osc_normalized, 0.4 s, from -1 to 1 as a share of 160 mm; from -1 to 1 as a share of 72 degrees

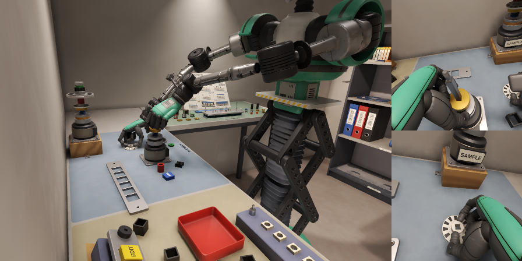R 587 -314 0, 15 33 -93, 90 -43 0, 10, tips 17 29 106, 18 64 107, 7 45 63, -10 43 57, -22 41 51. L 524 -164 130, 13 -35 -93, -94 -34 0, 33, tips 15 -13 124, 15 -80 125, 6 -43 74, -10 -40 66, -21 -39 59. Base. Camera 798 660 408, -46 -83 -31, -88 47 5

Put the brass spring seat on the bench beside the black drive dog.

[0.002, -0.005, 0.019, 0.000, 0.000, 0.000, 0.73, -0.001, -0.044, 0.012, -0.006, 0.059, 0.019, 0.000, 0.000, 0.007, 0.000, 0.000, 0.000, -0.005, 0.000, 0.006, 0.000, 0.000, 0.000, 0.000, 0.000, 0.000, 0.52, 0.001, -0.040, 0.000, 0.000, 0.042, 0.000, 0.000, 0.000, 0.000, 0.000, 0.000, 0.000, 0.000, 0.000, 0.000, 0.000, 0.000, 0.000]
